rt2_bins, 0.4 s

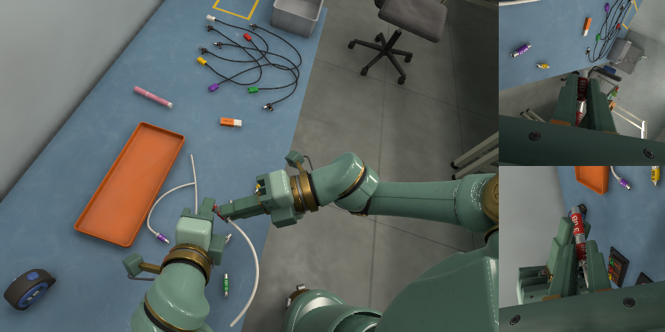R 537 -120 205, 79 36 -50, -49 -13 -86, 12. L 577 -120 190, 7 -87 -49, 16 -47 87, 12. Camera 528 77 706, 1 -52 -86, -95 -28 16

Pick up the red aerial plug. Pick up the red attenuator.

0 126 129 129 128 128 128 254 128 128 128 128 128 128 254
